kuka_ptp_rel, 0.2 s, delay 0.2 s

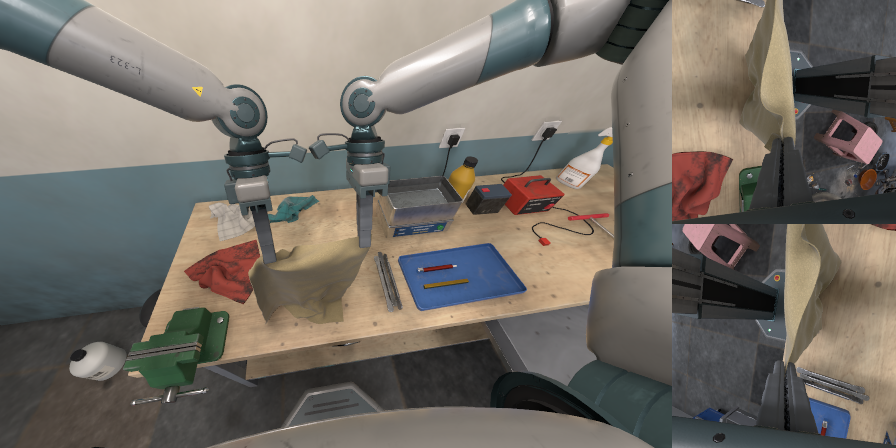R joints 122 27 -121 117 134 -72 -22, 416 -112 1198, -38 0 -92, 92 1 -38, 2. L joints 131 18 -131 117 -37 62 163, 406 87 1198, -38 0 -93, -91 -18 37, 2. Torso joints 857. Base. Head -8 48. Camera 134 -11 1580, 66 -9 -75, -14 -99 0

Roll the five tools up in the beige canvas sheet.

R: PTP_REL {A1 -2.39, A2 -0.79, A3 -0.79, A4 -3.34, A5 -1.26, A6 -0.06, A7 -2.01}
R: GRIP(0.0)
L: PTP_REL {A1 -2.17, A2 -0.66, A3 -0.99, A4 -2.50, A5 -1.44, A6 -0.54, A7 -1.05}
L: GRIP(1.0)
